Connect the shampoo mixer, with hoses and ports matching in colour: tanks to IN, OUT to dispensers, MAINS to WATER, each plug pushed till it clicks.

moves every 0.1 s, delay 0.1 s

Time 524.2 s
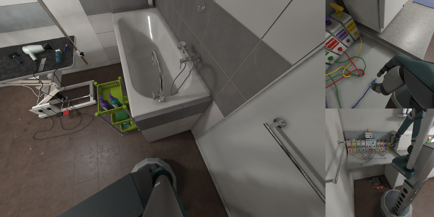C563 R516648092568571482428560464012t515528624i515566625m506544574e482530171 E653563

hold
hold
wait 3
B499500502
B497500510
B495500522
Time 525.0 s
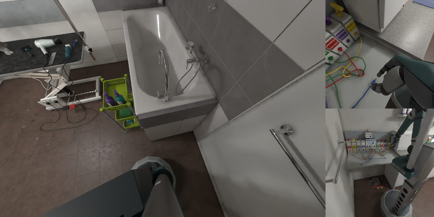C563 R512648091568571480427560466012t515528624i515566625m506544574e481530172 E655563

R500500501 B491500535
B488499546
R500500501 B485499556
B484499564
R501500500500499500500 B482499571
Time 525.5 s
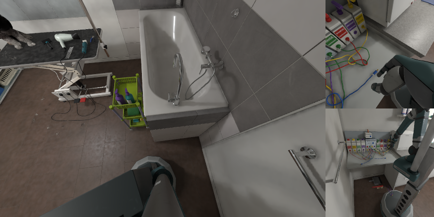C563 R512648091568571480428560466012t515528624i515566625m506544574e481530172 E655563

B480499577
B479498580
B479498582
B479498580
B480498576
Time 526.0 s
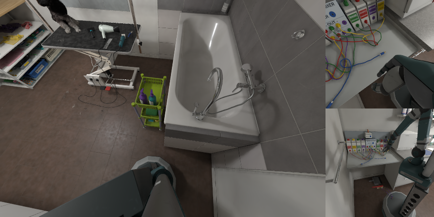C563 R512648091568571481428559465012t515528624i515566625m506544574e481530171 E655563

B481499571
B483499566
B485499558
B488499549
B491499537
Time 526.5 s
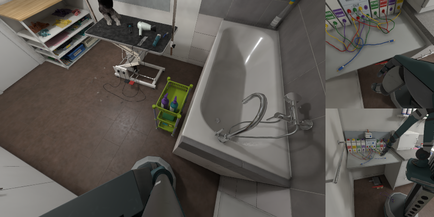C563 R512648091568571481428559465012t515528624i515566625m506544574e481530171 E655563

B494499525
R499500499 B497500512
R499500499500501500500 B495500503
B486500500
B472500499
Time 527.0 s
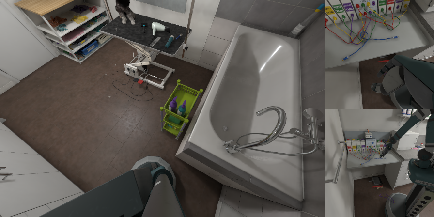C563 R512649091568571481427559465012t515528624i515566625m506544574e481530172 E655563

B459500498
B449500497
B441500497
B437500497
B434500497
